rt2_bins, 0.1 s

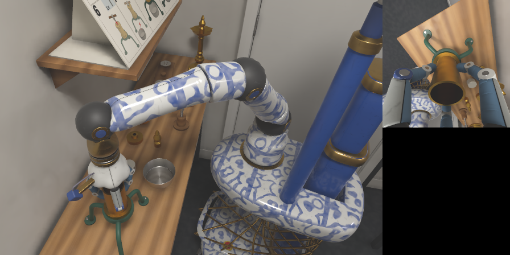R 355 458 158, 0 -1 -100, 75 -67 1, 45, tips 0 -30 145, 26 16 146, -26 16 146. Base. Camera 55 755 773, 26 -68 -69, -92 -40 5

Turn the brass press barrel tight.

0 128 128 128 128 128 86 201 128 128 128 128 128 128 128 128 128 128 128 128
